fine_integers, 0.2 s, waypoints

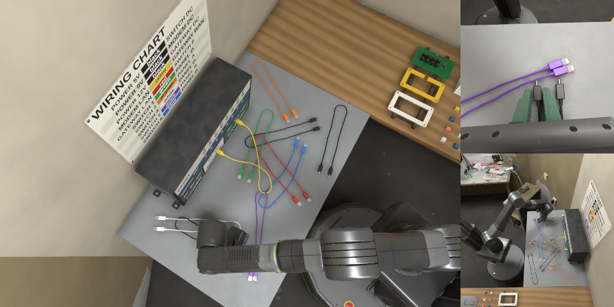R 411 402 778, -47 -17 -87, -34 94 0, 17. Base. Camera 436 434 1878, 23 -20 -95, -68 -73 -1
41089,40197,77772,4583,-25828,1253,1659,0,0,0

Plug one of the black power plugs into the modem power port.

41079,40192,77751,4586,-25847,1238,0,2,1,1
